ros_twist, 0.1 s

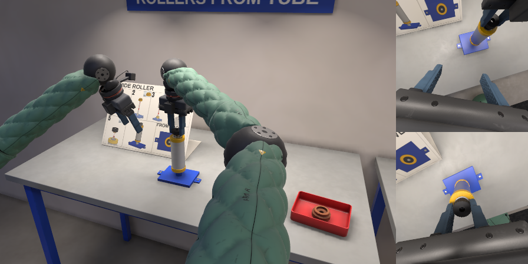R 933 266 196, 1 0 -100, -8 -100 0, 32. L 815 366 244, 35 -14 -93, -36 -93 0, 78. Base. Camera 128 -257 633, 80 43 -42, 48 -88 -1

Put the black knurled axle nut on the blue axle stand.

right_twist: {linear: {x: 0.001, y: -0.003, z: -0.002}, angular: {x: -0.01, y: 0.02, z: -2.09}}
right_gripper: {position: 0.026}
left_twist: {linear: {x: 0.000, y: 0.000, z: 0.000}, angular: {x: 0.00, y: 0.00, z: 0.00}}
left_gripper: {position: 0.078}
cmd_vel: {linear: {x: 0.000, y: 0.000}, angular: {z: 0.00}}
